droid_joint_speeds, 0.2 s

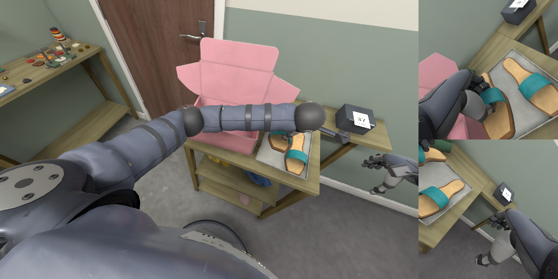R joints -31 107 11 123 -126 40 -121, 476 -368 132, 2 -4 -100, 100 4 2, 75, tips 15 2 125, 21 92 126, 4 92 125, -12 93 122, -27 93 108. L joints 66 -1 -73 86 26 -94 63, 553 -102 121, 2 10 -99, -99 15 -1, 13, tips 16 -31 122, 20 -64 125, 4 -54 124, -12 -61 121, -28 -61 109. Torso joints 662. Base. Camera 117 28 583, 53 23 -82, 39 -92 0

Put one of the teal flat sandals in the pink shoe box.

[0.00, 0.00, 0.00, 0.00, 0.00, 0.00, 0.00, 0.22, 0.000, 0.000, 0.000, 0.000, 0.000, 0.000, 0.000, 0.000, 0.000, 0.000, 0.000, 0.000, 0.000, 0.000, 0.000, 0.09, 0.24, 0.12, 0.41, 0.29, 0.09, -0.47, 1.00, 0.000, 0.000, 0.000, 0.000, 0.000, 0.000, 0.000, 0.000, 0.000, 0.000, 0.000, 0.000, 0.000, 0.000, 0.000, 0.000, 0.000, 0.000, 0.00]
